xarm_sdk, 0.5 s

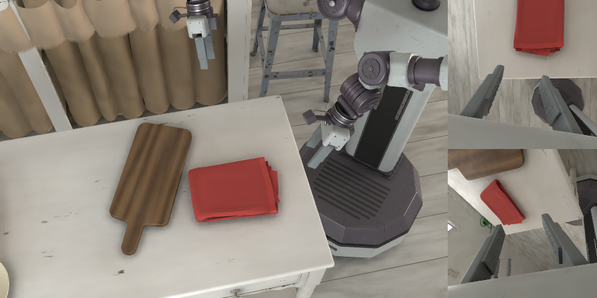R 374 -441 1029, 31 37 -87, -84 -31 -44, 63. L 461 -65 997, 35 -23 -91, -85 -48 -21, 60. Camera 1166 153 2175, -43 -30 -85, -55 83 -1
right.set_servo_cartesian([374.4, -440.5, 1029.4, -153.6, 12.3, -63.5])
right.set_gripper_position(516)
left.set_servo_cartesian([461.4, -65.2, 996.6, -167.0, -21.3, -65.4])
left.set_gripper_position(492)

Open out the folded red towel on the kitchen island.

right.set_servo_cartesian([378.8, -443.4, 1021.4, -140.9, -15.5, -22.2])
right.set_gripper_position(419)
left.set_servo_cartesian([439.3, -92.0, 937.6, -194.6, -32.9, -7.3])
left.set_gripper_position(390)
